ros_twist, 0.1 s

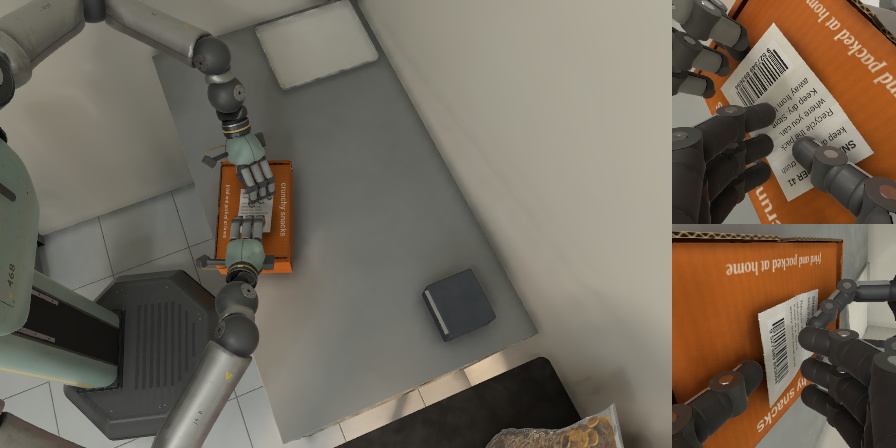R 455 102 876, 7 81 -58, 5 57 82, 25, tips 0 -24 145, 23 19 146, 0 19 146, -23 18 147. L 468 191 866, 12 -66 -74, -53 59 -61, 12, tips 0 15 144, 23 -15 146, 0 -15 147, -23 -15 147. Base. Camera 593 -325 1929, 4 37 -93, 99 -11 0

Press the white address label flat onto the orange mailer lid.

right_twist: {linear: {x: -0.003, y: -0.072, z: 0.008}, angular: {x: 0.00, y: 0.00, z: 0.00}}
right_gripper: {position: 0.022}
right_thumb: {thumb_x: 0.000, thumb_y: 0.000, thumb_z: 0.000}
right_index: {index_x: 0.000, index_y: 0.000, index_z: 0.000}
right_middle: {middle_x: 0.000, middle_y: 0.000, middle_z: 0.000}
right_ring: {ring_x: 0.000, ring_y: 0.000, ring_z: 0.000}
left_twist: {linear: {x: -0.001, y: -0.004, z: 0.002}, angular: {x: 0.00, y: 0.00, z: 0.00}}
left_gripper: {position: 0.033}
left_thumb: {thumb_x: 0.000, thumb_y: 0.000, thumb_z: 0.000}
left_index: {index_x: 0.000, index_y: 0.000, index_z: 0.000}
left_middle: {middle_x: 0.000, middle_y: 0.000, middle_z: 0.000}
left_ring: {ring_x: 0.000, ring_y: 0.000, ring_z: 0.000}
cmd_vel: {linear: {x: 0.000, y: 0.000}, angular: {z: 0.00}}
